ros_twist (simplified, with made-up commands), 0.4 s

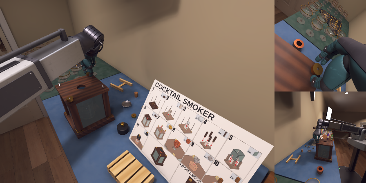R 672 215 1082, 1 -1 -100, 25 97 0, 34, tips 15 23 122, 24 72 123, 6 73 123, -9 32 78, -19 32 71. Base. Camera 251 -439 1457, 65 52 -56, 61 -79 -2

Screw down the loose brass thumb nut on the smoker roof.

twist: {linear: {x: 0.000, y: 0.000, z: 0.000}, angular: {x: 0.00, y: 0.00, z: 0.00}}
gripper: {position: 0.023}
thumb: {thumb_x: 0.000, thumb_y: 0.010, thumb_z: 0.000}
index: {index_x: 0.000, index_y: -0.009, index_z: 0.000}
middle: {middle_x: 0.001, middle_y: -0.020, middle_z: 0.001}
ring: {ring_x: 0.000, ring_y: 0.000, ring_z: 0.000}
little: {little_x: 0.000, little_y: 0.000, little_z: 0.000}
cmd_vel: {linear: {x: 0.000, y: 0.000}, angular: {z: 0.000}}
